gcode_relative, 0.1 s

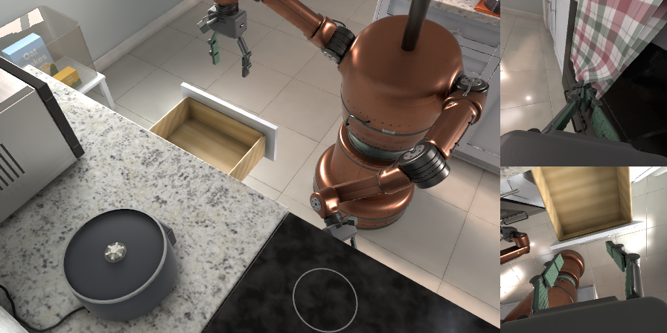R 580 -411 1074, 0 0 -100, 0 -100 0, 99. L 738 204 600, 44 81 -40, 88 -47 2, 2. Camera 1342 188 1817, -50 -35 -79, -56 83 -1

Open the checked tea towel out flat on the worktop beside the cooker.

T1 G91 G1 X0.0 Y0.0 Z0.0 A0.0 B0.0 C0.0 S64.1
T2 G91 G1 X-8.1 Y0.3 Z11.0 A-0.1 B2.8 C-3.0 S0.0
